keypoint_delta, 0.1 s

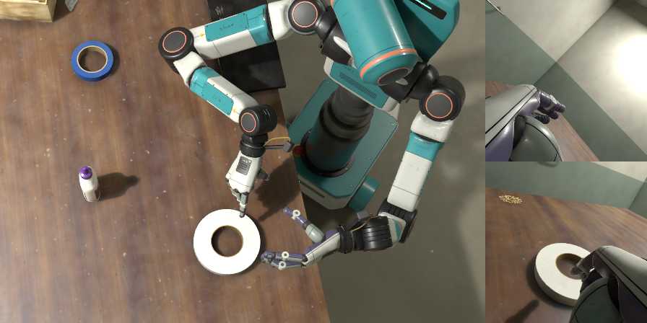R 187 1903 580, 27 93 -26, -56 -7 -83, 65, tips 15 -10 122, 16 103 119, 6 36 87, -9 31 78, -18 32 71. L 216 1658 424, -90 4 43, 44 8 90, 93, tips 15 10 122, 21 -103 119, 4 -105 123, -13 -106 119, -28 -102 98. Camera 1967, 8 94 33, 100 -8 0

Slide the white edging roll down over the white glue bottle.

R500500500499500500499500500t500500500i500500500m500500500r500500500l501500500 L500500500
